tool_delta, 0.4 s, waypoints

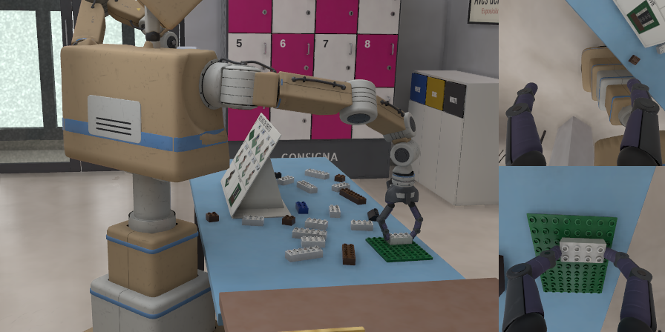R 424 598 1606, 0 100 1, 98 0 17, 56, tips 0 -36 145, 0 37 146. L -266 332 1961, 0 100 0, 80 0 -60, 126, tips 0 75 146, 0 -74 147. Base. Camera 629, 0 24 97, 100 -1 0

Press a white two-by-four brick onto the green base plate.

R500498517500500500485t500534488i500448477 L500499500 B500500500
